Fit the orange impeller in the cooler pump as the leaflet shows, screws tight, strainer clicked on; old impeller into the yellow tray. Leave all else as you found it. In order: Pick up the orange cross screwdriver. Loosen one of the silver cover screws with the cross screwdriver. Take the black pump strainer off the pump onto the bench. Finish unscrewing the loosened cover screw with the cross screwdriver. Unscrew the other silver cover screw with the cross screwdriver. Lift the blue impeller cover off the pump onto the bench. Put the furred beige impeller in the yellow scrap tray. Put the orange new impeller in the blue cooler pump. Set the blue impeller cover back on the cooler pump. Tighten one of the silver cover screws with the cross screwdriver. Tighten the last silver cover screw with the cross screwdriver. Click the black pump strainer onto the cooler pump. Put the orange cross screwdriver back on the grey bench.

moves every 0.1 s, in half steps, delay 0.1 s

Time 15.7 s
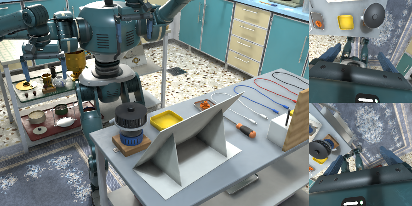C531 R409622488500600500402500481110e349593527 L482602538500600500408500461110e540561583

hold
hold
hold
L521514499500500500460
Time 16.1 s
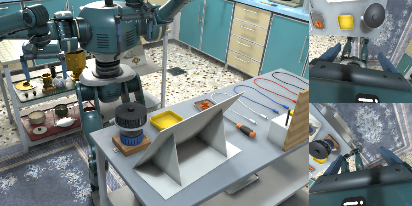C531 R409622488500600500402500481110e349593527 L483602537500600500408500461110e540561583

L544530499500498500460
L569546499500498500460
L586556499500498500460
L593562498500496500500e565540531
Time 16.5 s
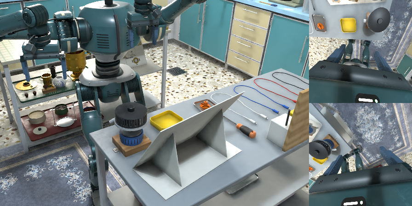C531 R409622488500600500402500481110e349593527 L493609537500600500408500460081e547565585

L593562498e561540536
L592562499500498500500e555542536
L593564498500498500500e552544536
L593562498500496500500
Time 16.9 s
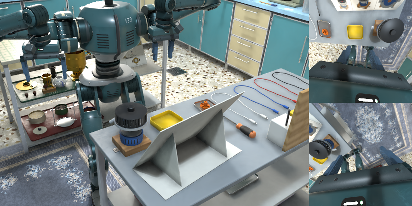C531 R409622488500600500402500481110e349593527 L513623536500600500409499458055e560574592

L593562498
L592562496500496500500
L593562495
L595562496499496499500
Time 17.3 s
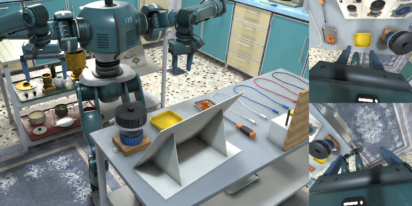C531 R409622488500600500402500481110e349593527 L533636536499600500410499456055e570584599

L593562498e521532530
L593562498500496500500
L593562495
L593562495499496499500
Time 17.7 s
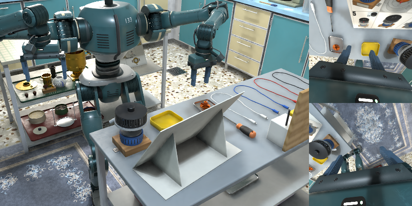C531 R409622488500600500402500481110e349593527 L553650535499600500412499453055e575592606

L593562495
L593562498499496499500
L595562496
L595562496499496499500e503524494
